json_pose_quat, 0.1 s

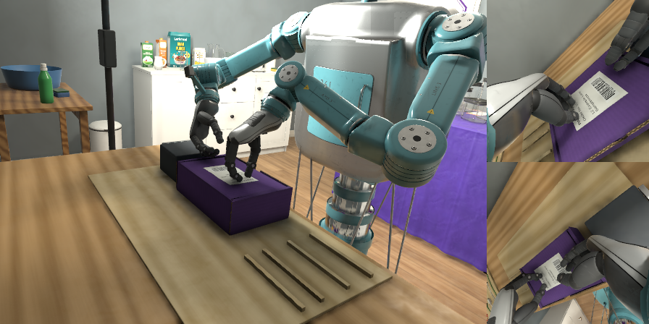R 460 -75 128, -1 96 -27, 38 -24 -89, 14, tips 15 33 124, 24 61 125, 6 62 125. L 460 44 100, 0 0 -100, -100 -2 0, 15, tips 15 -32 125, 22 -63 127, 4 -62 126. Base. Camera 879 631 383, -55 -77 -34, -83 56 8
{"right": {"position": [0.460, -0.075, 0.128], "rotation": [0.594, -0.780, -0.158, -0.117], "gripper": 0.014, "thumb": [0.015, 0.033, 0.124], "index": [0.024, 0.061, 0.125], "middle": [0.006, 0.062, 0.125]}, "left": {"position": [0.460, 0.044, 0.100], "rotation": [0.001, -0.715, 0.699, 0.000], "gripper": 0.015, "thumb": [0.015, -0.032, 0.125], "index": [0.022, -0.063, 0.127], "middle": [0.004, -0.062, 0.126]}, "base": [0.000, 0.000, 0.000]}

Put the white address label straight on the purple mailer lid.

{"right": {"position": [0.460, -0.107, 0.139], "rotation": [0.595, -0.779, -0.158, -0.117], "thumb": [0.016, 0.033, 0.124], "index": [0.024, 0.062, 0.125], "middle": [0.007, 0.062, 0.125]}, "left": {"position": [0.460, 0.017, 0.107], "rotation": [0.001, -0.715, 0.699, 0.001], "gripper": 0.014, "thumb": [0.015, -0.033, 0.124], "index": [0.022, -0.063, 0.126], "middle": [0.004, -0.061, 0.126]}}
